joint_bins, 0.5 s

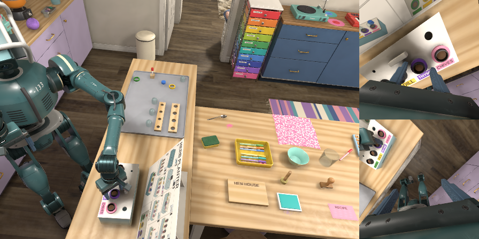R joints 141 39 -109 102 -50 97 -121, 383 -165 378, 0 0 -100, 0 -100 0, 110. L joints 89 8 -95 55 -87 85 42, 576 47 108, -1 -1 -100, -9 -100 1, 57. Torso joints 410. Base. Camera 1055 -180 1084, -42 55 -72, 74 66 7

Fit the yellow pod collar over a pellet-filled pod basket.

128 128 128 128 128 128 128 255 139 182 130 198 129 132 170 132 128 128 128 128
